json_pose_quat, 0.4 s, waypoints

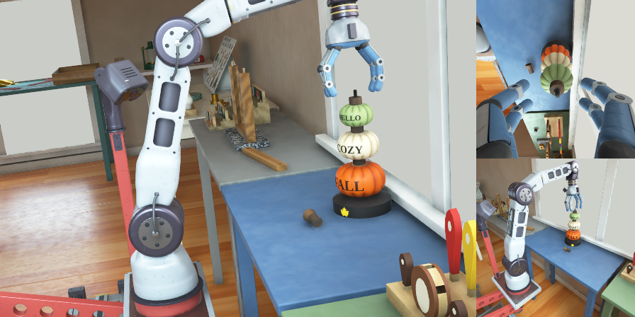R 763 -90 279, -1 -18 -98, 100 -4 0, 81, tips 18 -49 146, 18 48 147, -18 48 147, -18 -48 147. Camera 315 -1431 512, 13 96 -25, 98 -16 -11
{"arm": {"position": [0.763, -0.090, 0.279], "rotation": [0.061, 0.717, 0.691, -0.063], "gripper": 0.081, "thumb": [0.018, -0.049, 0.146], "index": [0.018, 0.048, 0.147], "middle": [-0.018, 0.048, 0.147], "ring": [-0.018, -0.048, 0.147]}}

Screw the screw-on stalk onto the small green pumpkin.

{"arm": {"position": [0.731, -0.132, 0.279], "rotation": [0.038, 0.721, 0.691, -0.045], "gripper": 0.080, "thumb": [0.018, -0.048, 0.146], "middle": [-0.018, 0.049, 0.146]}}
